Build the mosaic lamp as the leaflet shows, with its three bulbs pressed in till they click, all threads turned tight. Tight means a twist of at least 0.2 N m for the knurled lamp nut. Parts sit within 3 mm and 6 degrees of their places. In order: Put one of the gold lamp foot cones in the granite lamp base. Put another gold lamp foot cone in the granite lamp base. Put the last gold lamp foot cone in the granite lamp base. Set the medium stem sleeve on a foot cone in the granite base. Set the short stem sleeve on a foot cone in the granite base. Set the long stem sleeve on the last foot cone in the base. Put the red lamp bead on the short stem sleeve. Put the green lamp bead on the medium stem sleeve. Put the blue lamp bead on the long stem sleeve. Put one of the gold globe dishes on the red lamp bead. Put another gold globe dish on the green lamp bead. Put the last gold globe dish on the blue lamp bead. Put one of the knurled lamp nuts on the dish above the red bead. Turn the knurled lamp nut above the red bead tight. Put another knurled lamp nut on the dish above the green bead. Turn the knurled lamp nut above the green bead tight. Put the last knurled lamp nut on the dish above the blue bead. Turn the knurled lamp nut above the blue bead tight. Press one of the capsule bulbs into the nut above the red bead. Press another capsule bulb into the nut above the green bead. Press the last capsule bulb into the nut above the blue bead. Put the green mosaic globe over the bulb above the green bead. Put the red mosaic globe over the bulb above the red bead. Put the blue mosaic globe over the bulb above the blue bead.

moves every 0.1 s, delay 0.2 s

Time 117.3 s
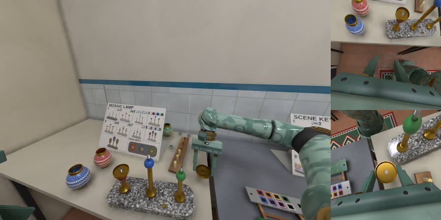C520 R533592331477587456412500547056e606549315 L428578287523587544589500454045e378562209 E464520

R475454496499521501500
R482461498499516501500
R488472498500511501500
R494485499500506501500
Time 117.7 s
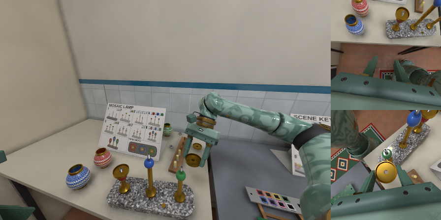C520 R523574328464587466431500572056e605546316 L428578287523587544589500454045e378562209 E464520

R498494499
hold
hold
hold
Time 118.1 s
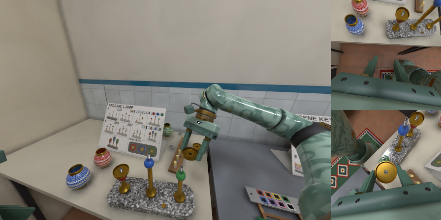C520 R521570328462586467435500576056e604545316 L428578287523587544589500454045e378562209 E464520

hold
R501500500
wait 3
R493500492
R485500485
R481500481
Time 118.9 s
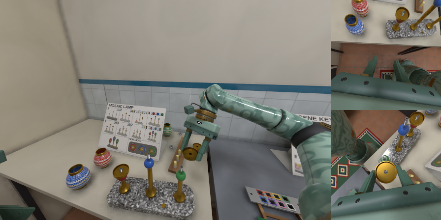C520 R520570327462586467435500576056e604545317 L428578287523587544589500454045e378562209 E464520

R482501482
R488504488
R493507493
R497509497
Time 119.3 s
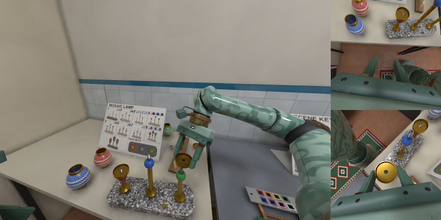C520 R513571320462587467435500576056e601545320 L428578287523587544589500454045e378562209 E464520

R500509499
R501506500
hold
R500499499
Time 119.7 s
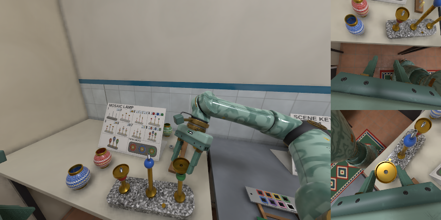C520 R512575320462586467435500576056e601546319 L428578287523587544589500454045e378562209 E464520

hold
hold
hold
R501506500
R501511500
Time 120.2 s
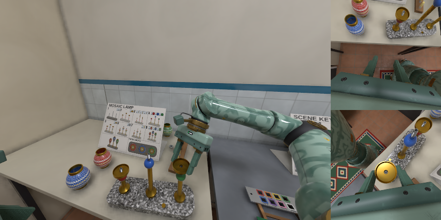C520 R512575320462587467435500576056e601546319 L428578287523587544589500454045e378562209 E464520

R501512500
R500509500
R500505499
hold
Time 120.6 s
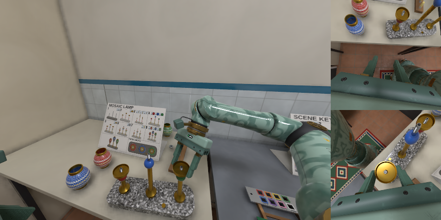C520 R512579320462587467435500576056e602547319 L428578287523587544589500454045e378562209 E464520

hold
hold
R500502500500500499514
hold
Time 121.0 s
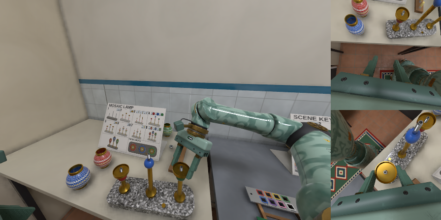C520 R512580320462586467435500576056e602547319 L428578287523587544589500454045e378562209 E464520

hold
hold
R501499499
hold
hold
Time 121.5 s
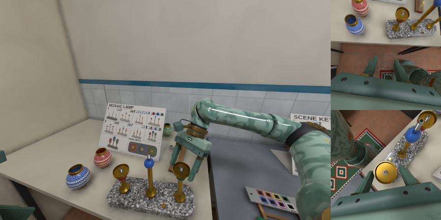C520 R512580320462587467435500576070e602547319 L428578287523587544589500454045e378562209 E464520

hold
R500488500500499500510e499494502
R502479502501496500500
R507490508503485498500
R513509516505473495500
R518523526508465494500
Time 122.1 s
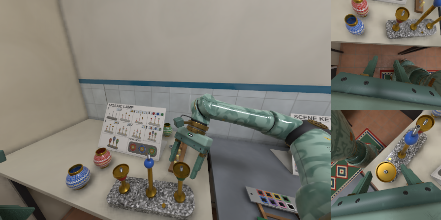C520 R513575321464587467431499572080e600544320 L428577287523587544589500454045e378562209 E464520

R522530534510462494500
R525533539511462495500
R525533541512462497500
R524531541511461499500
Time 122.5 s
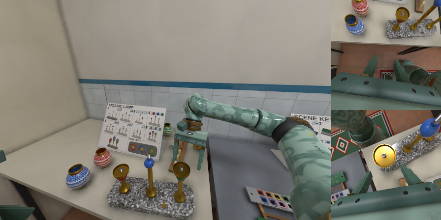C520 R521585333489593466404500530080e593546325 L428577287523587544589500454045e378562209 E464520

R523529542510459500500
R521526541509459502500
R520523540508458503500
R520519539506457503500
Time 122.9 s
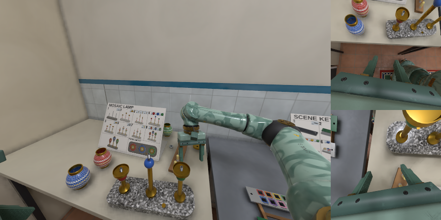C520 R531598350506598479404499472080e591551327 L428577287523587544589500454045e378562209 E464520

R519516538505457502500
R518512536503457502500
R517509535502456501500
R516506534501456499500
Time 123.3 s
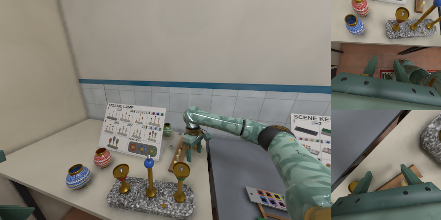C520 R539606367510599491438499421080e590555327 L428577287523587544589500454045e378562209 E464520

R515503533501457498500
R515500533501457497500
R515499533501457495500e491503504
R515498533502459494500
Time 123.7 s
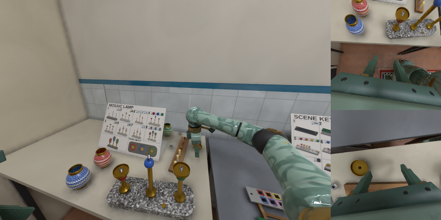C520 R545608381514599499497499400080e586559328 L428577287523587544589500454045e378562209 E464520

R514497533503462494500
R511497528504469495500
R508497521504477496500
R505498512503488497500
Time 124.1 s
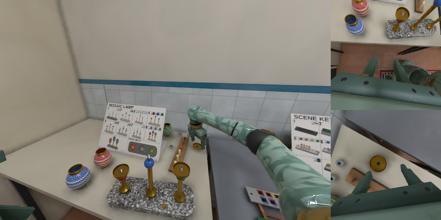C520 R551607395519598511552499415080e583560330 L428577287523587544589500454045e378562209 E464520

hold
R501499500501499500500
hold
hold
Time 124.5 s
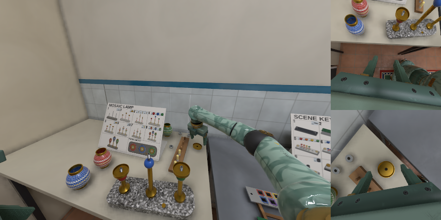C520 R553607399520597517565500424080e583560330 L428578287523587544589500454045e378562209 E464520

R499508500
R498516500
R499520500
R499519500
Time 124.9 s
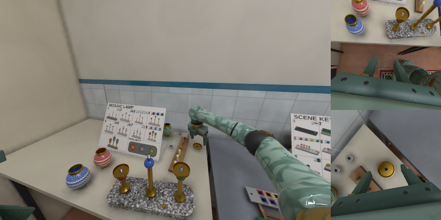C520 R552609399520597517565500424080e582562330 L428577287523587544589500454045e378562209 E464520

R500517500
R500514499
R500508499
hold
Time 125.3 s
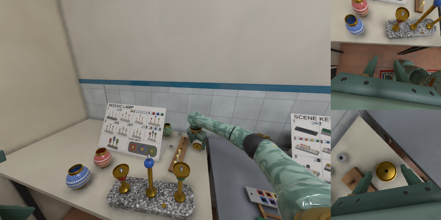C520 R552617399520597517565500424080e582565329 L428577287523587544589500454045e378562209 E464520

hold
R501499500
R501499500500500500460
R500499500500500500460
R500499499500500500460
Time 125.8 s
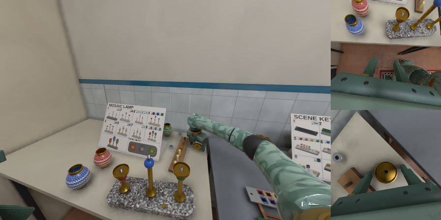C520 R552619399520597517565500424075e582565329 L428577287523587544589500454045e378562209 E464520

R500499499500500500490
R500497499500500500490
R499489499500498500490
R497479497500493500500
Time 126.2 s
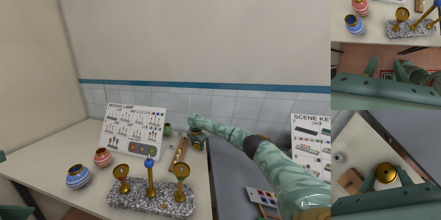C520 R552619399520597517565500424057e582565329 L428577287523587544589500454045e378562209 E464520

R491469489500483500500
R483464480500472500500
R477464472499466500500
R473466466499464500500
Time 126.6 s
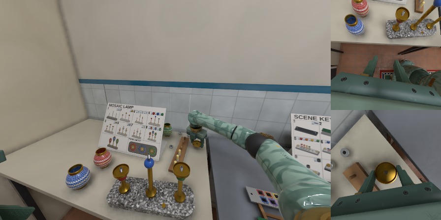C520 R549609396517596521578500437057e587561328 L428577287523587544589500454045e378562209 E464520

R471468462499463500500
R471469460499463500500
R471471458498463500500
R472473457498465500500
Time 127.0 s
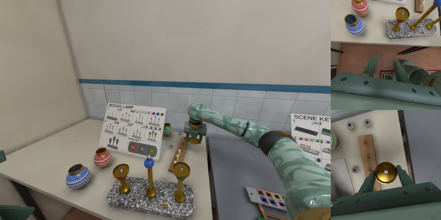C520 R538595381504596527599500485057e593557324 L428578287523587544589500454045e378562209 E464520

R472473456499466501500
R472474455499468500500
R472475455499470500500
R471476455499472500500
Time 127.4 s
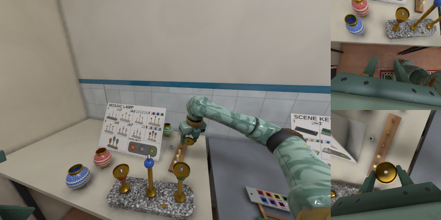C520 R526583363491596525594500535057e594554324 L428578287523587544589500454045e378562209 E464520

R470477455499476500500
R470478455499479500500
R469478455499482501500
R468478456499485501500
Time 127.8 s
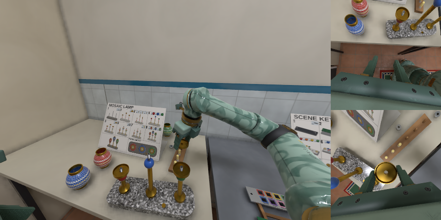C520 R514574345483596520574499568057e587551328 L428577287523587544589500454045e378562209 E464520

R468478459499487500500
R469480462499489500500
R474483469499493500500
R481487477499495500500
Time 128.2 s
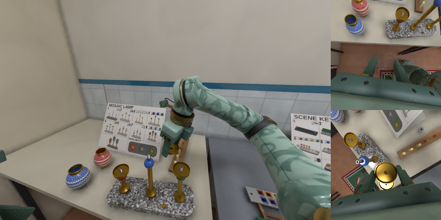C520 R501565327479596516557499582057e573544334 L428578287523587544589500454045e378562209 E464520

R490493487
R496497495500499501500
R500499499
hold
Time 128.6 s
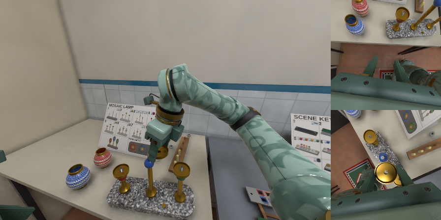C520 R494561319478597513552500585057e567540335 L428578287523587544589500454045e379562209 E464520

R499500500
R492500504
R485500509
R481501511
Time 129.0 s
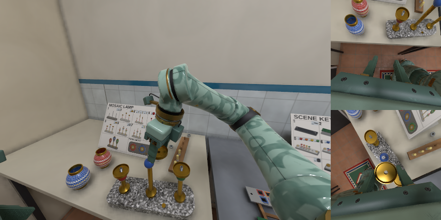C520 R493561319478597514552500585057e565540336 L428577287523587544589500454045e378562209 E464520

R483502510
R489505506
R495507502
R498509500
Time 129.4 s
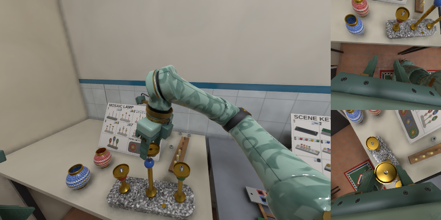C520 R486562324478597513552500585057e559542337 L428578287523587544589500454045e379562209 E464520

R500508500
R501505500
R501501499
hold
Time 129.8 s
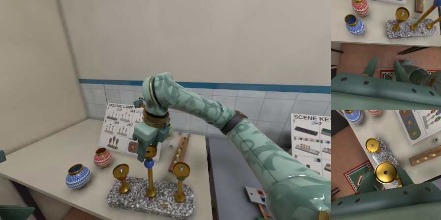C520 R485565324478597514552500585057e559545337 L428577287523587544589500454045e378562209 E464520

hold
R500506500
R500512500
R500512500
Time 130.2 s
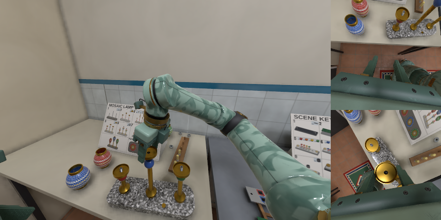C520 R485567324478597514552500585057e559546337 L428577287523587544589500454045e378562209 E464520

R500508499
R500505499
hold
hold
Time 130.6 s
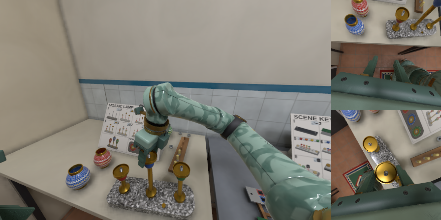C520 R485570324477596514552500585057e560549337 L428577287523587544589500454045e378562209 E464520

R500502500499500500513
hold
hold
R501499499
hold
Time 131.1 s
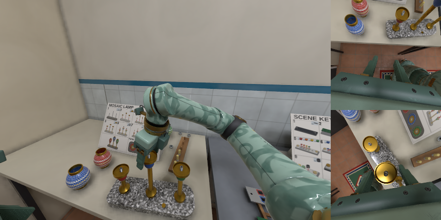C520 R485571324477597513552501585070e560549337 L428578287523587544589500454045e378562209 E464520

hold
hold
R500487500
R502475502501501500500
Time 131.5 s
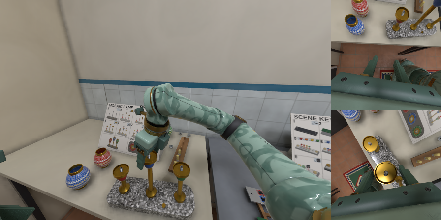C520 R485571324477597513552501585070e560549337 L428577287523587544589500454045e378562209 E464520

R509469510501505501500
R517473522501510501500
R526488534502513502500
R530504540502513502479
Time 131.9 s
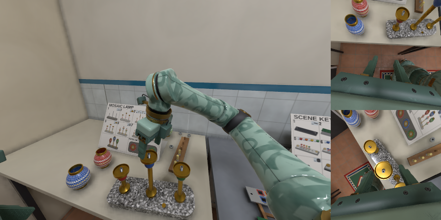C520 R489560329478596516558500581070e563541336 L428578287523587544589500454045e379562209 E464520

R530517542502512503500
R527525542503510503500
R523531541504508503500
R519534540504507503500
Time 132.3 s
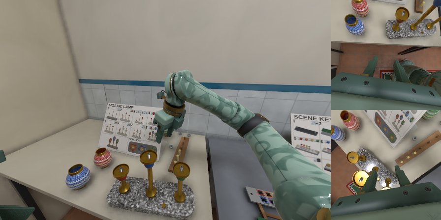C520 R501565347477595523572501570049e577549333 L428577287523587544589500454045e378562209 E464520

R515535541505506503500
R512536541505505503500
R509536542505505503500
R506536542505504503500e503524494
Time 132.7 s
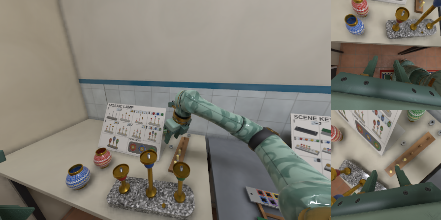C520 R508580364475592530578501563049e585559329 L428577287523587544589500454045e378562209 E464520

R504535543505503503500e497524496
R501534544505502503500
R499531544505502503500
R498529543504502502500
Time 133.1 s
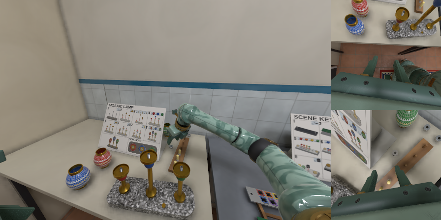C520 R510596383473589536581500559049e584569327 L428577287523587544589500454045e378562209 E464520

R497523535504501502500
R497516525503501502500
R498507513
R498502504
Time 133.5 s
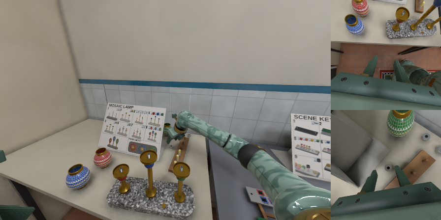C520 R509606399472587540582500557049e577574328 L428578287523587544589500454045e378562209 E464520

hold
hold
hold
hold
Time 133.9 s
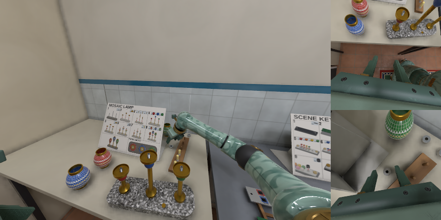C520 R509607399471587541582500557049e576575329 L428578287523587544589500454045e378562209 E464520

R499498500
hold
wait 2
R500507500
R499515500
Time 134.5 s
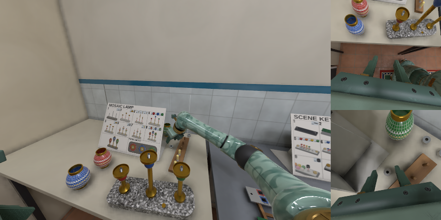C520 R509606400471587541582500557049e576575329 L428578287523587544589500454045e378562209 E464520

R500519500
R500519499
R500517499
R500514499
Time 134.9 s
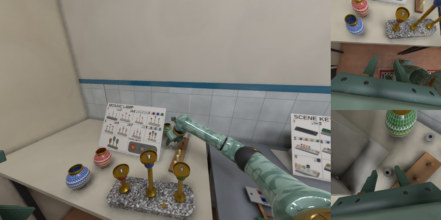C520 R508613400472587541582500557049e576578328 L428578287523587544589500454045e378562209 E464520

R500508500
hold
hold
R501499499
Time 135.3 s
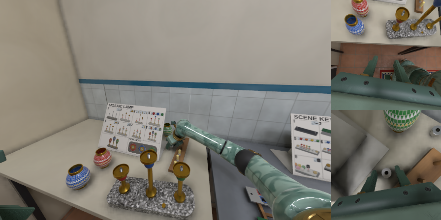C520 R508618400471587541582500557049e576579327 L428578287523587544589500454045e378562209 E464520

R501499499500500500460
R500499499500500500460
R500499500500500500460
R500499500500500500474
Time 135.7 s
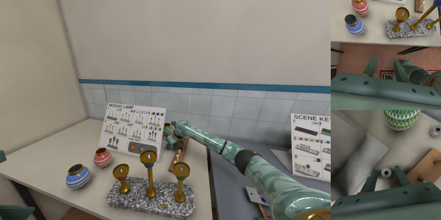C520 R508618400472587541582500557025e576579327 L428578287523587544589500454045e378562209 E464520

R500498499
R500490497
R501480494500501500500
R499472484500502500500
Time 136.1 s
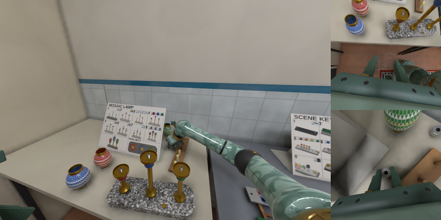C520 R508616399472587541582500557025e576579327 L428578287523587544589500454045e378562209 E464520

R497468472500503500500
R494466464500503500500
R490465461500503500500
R486465461499503500500
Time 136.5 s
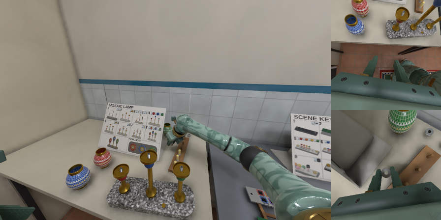C520 R507603389473586543585500553025e581574327 L428578287523587544589500454045e378562209 E464520

R482467462499503500500
R477467464499503500500
R473468465499503500500
R469470466499503500500
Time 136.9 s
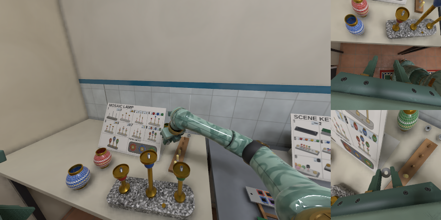C520 R500589373475586544587500550025e578569330 L428578287523587544589500454045e378562209 E464520

R466473467500504500500
R463477467500504500500
R461481466500503500500
R461486465500503500500
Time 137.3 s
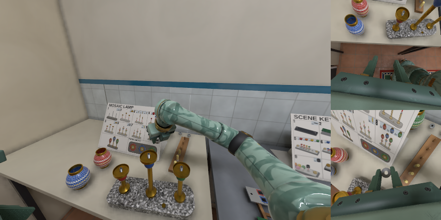C520 R485578359477586545589500545025e564561335 L428578287523587544589500454045e378562209 E464520

R463491463
R466497460499502500500
R470503457499502500500
R477507455500502501500
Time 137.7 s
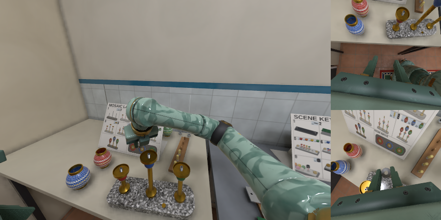C520 R470574344480587546591499541025e546552337 L428578287523587544589500454045e378562209 E464520

R483510456500502501500
R489510464e477494495
R493508473
R497504485
